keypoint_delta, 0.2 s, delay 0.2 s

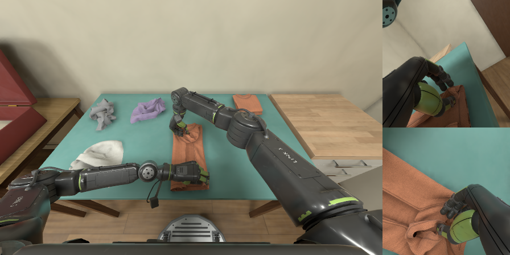R -38 533 439, 50 87 -2, -87 50 2, 17, tips 15 32 124, 21 64 126, 3 64 125, -13 64 122, -29 66 110. L 46 543 187, 57 82 3, -82 57 -5, 16, tips 15 -32 124, 24 -63 126, 6 -63 125, -10 -41 64, -21 -40 57. Base. Head 0 48. Camera 1369, 0 74 67, 100 0 0

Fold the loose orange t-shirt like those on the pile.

R498502502510494497489506498t500493500i500506500m501505500r501505500l501505500 L499497500490507499509494500t500507501i500495499m500494500r500501502l500501503 B500500500 E501500
